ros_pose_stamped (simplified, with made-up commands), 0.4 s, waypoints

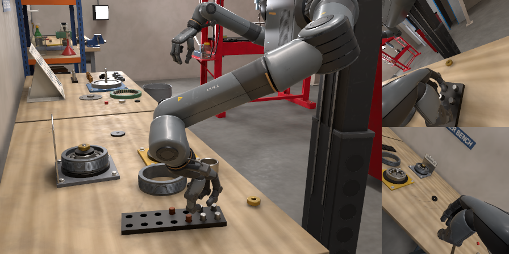R 357 -467 267, 0 -1 -100, 95 33 0, 17, tips 17 30 124, 25 63 125, 6 63 125, -13 40 67. L 425 364 40, 0 -1 -100, 70 72 0, 10, tips 17 -28 108, 26 -65 109, 6 -44 75, -13 -41 66. Camera 574 1158 492, -15 -94 -30, -99 15 0
right_pose: {position: {x: 0.3565, y: -0.4672, z: 0.2667}, orientation: {x: 0.581, y: 0.814, z: -0.002, w: 0.003}}
right_gripper: {position: 0.0166}
right_thumb: {thumb_x: 0.0168, thumb_y: 0.0299, thumb_z: 0.1236}
right_index: {index_x: 0.0250, index_y: 0.0635, index_z: 0.1248}
right_middle: {middle_x: 0.0056, middle_y: 0.0626, middle_z: 0.1250}
right_ring: {ring_x: -0.0131, ring_y: 0.0404, ring_z: 0.0668}
left_pose: {position: {x: 0.4246, y: 0.3641, z: 0.0402}, orientation: {x: 0.376, y: 0.927, z: -0.004, w: 0.004}}
left_gripper: {position: 0.0098}
left_thumb: {thumb_x: 0.0172, thumb_y: -0.0278, thumb_z: 0.1079}
left_index: {index_x: 0.0256, index_y: -0.0646, index_z: 0.1092}
left_middle: {middle_x: 0.0056, middle_y: -0.0436, middle_z: 0.0750}
left_ring: {ring_x: -0.0131, ring_y: -0.0406, ring_z: 0.0662}

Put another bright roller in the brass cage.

right_thumb: {thumb_x: 0.0175, thumb_y: 0.0302, thumb_z: 0.1236}
right_index: {index_x: 0.0247, index_y: 0.0631, index_z: 0.1248}
right_ring: {ring_x: -0.0133, ring_y: 0.0404, ring_z: 0.0669}
left_pose: {position: {x: 0.4239, y: 0.3634, z: 0.0373}, orientation: {x: 0.376, y: 0.927, z: -0.004, w: 0.004}}
left_gripper: {position: 0.0097}
left_thumb: {thumb_x: 0.0172, thumb_y: -0.0276, thumb_z: 0.1080}
left_index: {index_x: 0.0253, index_y: -0.0647, index_z: 0.1091}
left_middle: {middle_x: 0.0056, middle_y: -0.0436, middle_z: 0.0751}
left_ring: {ring_x: -0.0132, ring_y: -0.0406, ring_z: 0.0663}
